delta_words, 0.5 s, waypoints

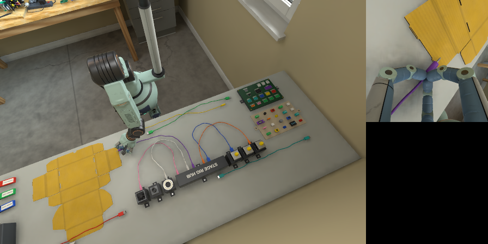R -405 1003 323, -56 81 -19, -66 -30 69, 2, tips 0 -10 132, 7 4 130, -7 6 133. Base. Camera 1019, -4 90 44, 100 4 0

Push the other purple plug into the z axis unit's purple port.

R right 56 up 74 away 14 tipnear 1 ccw 11 close 2t500507496i494496497m508494493 B500500500
